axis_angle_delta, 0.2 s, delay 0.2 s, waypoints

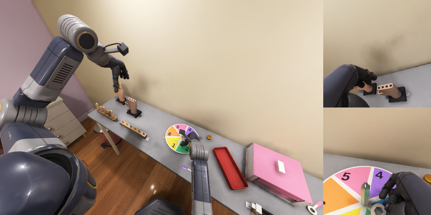R 506 -7 29, 21 45 -87, 91 -42 0, 24, tips 17 20 106, 17 74 107, 7 44 74, -10 40 66, -22 39 60. L 485 338 395, 0 0 -100, -99 -16 0, 96, tips 15 12 123, 21 -106 124, 4 -106 125, -13 -107 122, -28 -104 102. Base. Camera 112 27 655, 70 22 -68, 30 -95 0

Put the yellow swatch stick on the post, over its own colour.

right position: 0.7 -0.2 -2.0; rotation: 0.10 -0.07 -0.99 0.5; thumb: -0.1 0.0 0.1; index: 0.0 -0.1 0.0; middle: 0.0 0.0 0.0; ring: 0.0 0.0 0.0; little: 0.0 0.0 0.0
left position: 0.0 0.0 0.0; rotation: 0.80 -0.60 -0.04 0.1
base: 0.0 0.0 0.0
